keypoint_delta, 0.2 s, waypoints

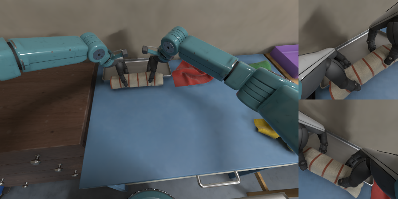R 2 451 464, -29 93 -24, -8 23 97, 37, tips 15 9 125, 21 59 124, 5 63 125. L -104 456 453, 33 93 -18, 7 -22 -97, 44, tips 14 1 124, 21 -55 124, 4 -59 125. Base. Head -6 54. Camera 1261, 0 81 59, 100 0 0

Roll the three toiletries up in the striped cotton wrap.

R501501501497511531499498507t502519498i500500500m500500500 L497497505497511531498497510t502471499i500500500m500500500 B500500500
